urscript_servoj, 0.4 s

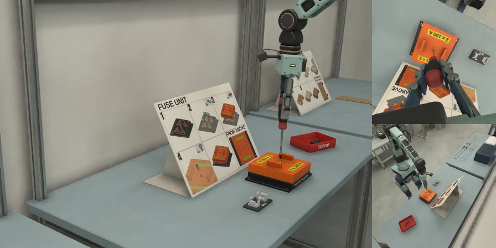R joints 19 16 11 113 -4 50 136, 454 -66 229, 2 0 -100, -62 78 -1, 28. Torso joints 443. Base. Camera -148 1289 610, 56 -78 -29, -81 -59 2
servoj([0.3286, 0.2848, 0.1978, 1.9766, -0.0674, 0.8711, 2.3770])
rq_move(203)
set_torso([0.443])
set_base([0.000, 0.000, 0.0000])

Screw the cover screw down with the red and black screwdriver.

servoj([0.4891, 0.2928, 0.3791, 1.9770, -0.1225, 0.8872, 1.5169])
rq_move(220)
